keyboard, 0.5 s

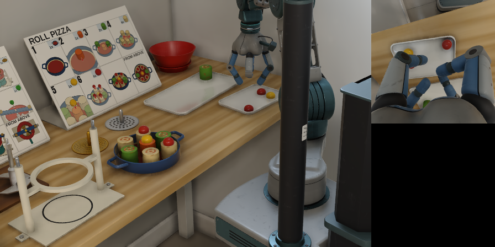R 168 730 1770, -1 100 -1, -99 -1 14, 42, tips 0 -31 158, 21 0 125, 0 31 157, -21 0 125. Camera 812, -2 44 90, 100 5 0

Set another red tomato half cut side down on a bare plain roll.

> d41 f11 w59 x1
